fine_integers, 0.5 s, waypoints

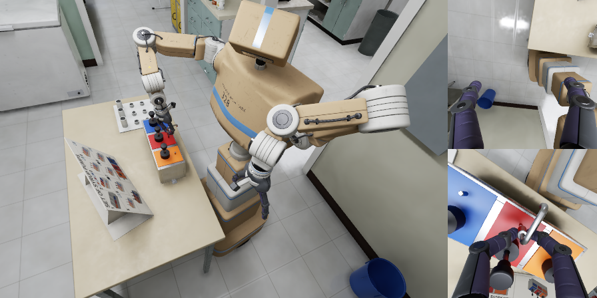R 291 -255 182, -12 2 -99, -33 94 6, 9, tips 0 -13 145, 0 12 146. L 287 333 443, 0 0 -100, 0 -100 0, 126, tips 0 74 146, 0 -74 147. Base. Camera 601 535 1093, -42 -47 -78, -82 57 10
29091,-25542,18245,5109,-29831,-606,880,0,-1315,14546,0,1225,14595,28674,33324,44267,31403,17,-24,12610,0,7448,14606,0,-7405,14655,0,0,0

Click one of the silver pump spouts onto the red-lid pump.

29082,-25657,17971,4833,-29814,-522,0,0,317,13781,0,-1149,13404,28657,33329,44269,31411,16,-23,12610,0,7454,14603,0,-7406,14655,1,0,0
